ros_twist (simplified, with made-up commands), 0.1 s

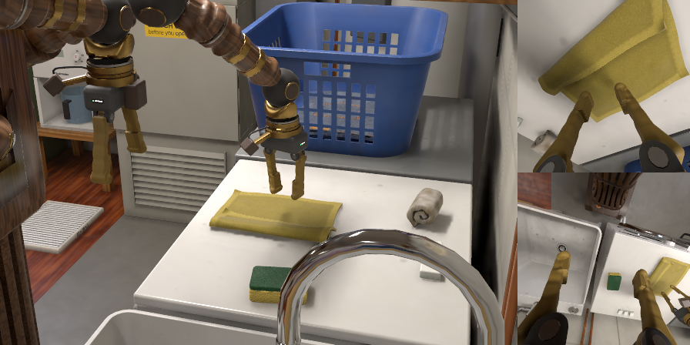R 364 19 269, 0 0 -100, 0 100 0, 100. L 526 387 71, 6 1 -100, -92 38 -5, 37. Camera 821 -810 670, -26 87 -42, 96 28 -1

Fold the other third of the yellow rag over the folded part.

right_twist: {linear: {x: 0.000, y: 0.000, z: 0.000}, angular: {x: 0.00, y: 0.00, z: 0.00}}
right_gripper: {position: 0.100}
left_twist: {linear: {x: 0.163, y: -0.090, z: 0.001}, angular: {x: -0.01, y: -0.09, z: 0.46}}
left_gripper: {position: 0.037}
